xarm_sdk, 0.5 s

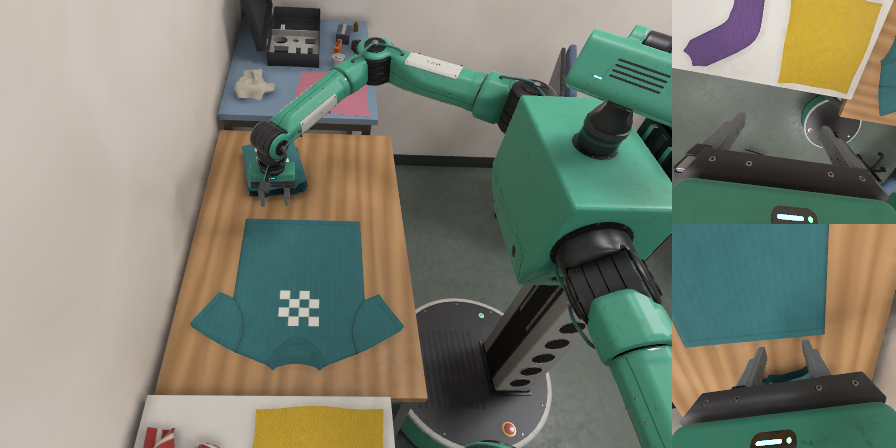R 678 -190 109, 0 0 -100, 100 8 0, 52. L 392 568 322, 0 0 -100, 0 -100 0, 110. Base. Camera 566 645 999, -5 -65 -76, -100 1 5
right.set_servo_cartesian([677.5, -189.6, 108.9, -180.0, 0.2, 94.5])
right.set_gripper_position(402)
left.set_servo_cartesian([391.9, 568.5, 321.7, 179.9, 0.1, 0.0])
left.set_gripper_position(850)
base.move(0.0, 0.0, 0.0)

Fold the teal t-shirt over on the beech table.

right.set_servo_cartesian([683.1, -202.1, 97.3, -180.3, -0.2, 89.8])
right.set_gripper_position(379)
left.set_servo_cartesian([392.0, 568.7, 321.5, 180.0, 0.2, 0.0])
base.move(-0.1, 0.2, 0.0)
